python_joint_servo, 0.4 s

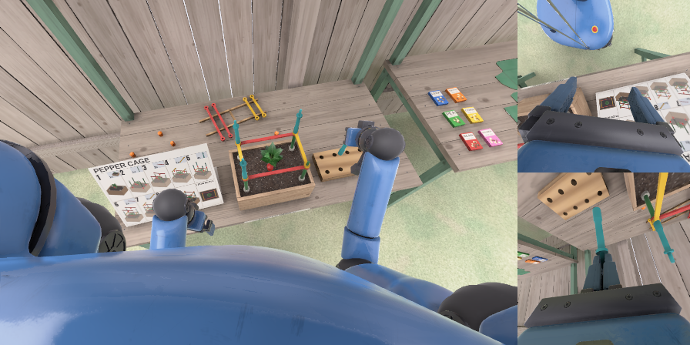R joints 0 6 122 4 -86 -5, 576 -198 1054, 67 7 -74, -11 99 0, 7. L joints 10 -35 143 0 -108 -10, 212 238 935, 0 0 -100, 0 100 0, 94. Torso joints 748. Base. Camera 91 12 1653, 43 9 -90, 19 -98 0
right.servo_j([-0.006, 0.101, 2.128, 0.067, -1.497, -0.084])
right.gripper.move(0.007)
left.servo_j([0.168, -0.617, 2.503, 0.000, -1.887, -0.168])
left.gripper.move(0.094)
torso.move(0.748)
base.move(0.000, 0.000, 0.000)

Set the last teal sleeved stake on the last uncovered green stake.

right.servo_j([-0.151, 0.119, 2.316, 0.103, -1.706, -0.100])
right.gripper.move(0.000)
left.servo_j([0.169, -0.617, 2.503, 0.000, -1.886, -0.169])
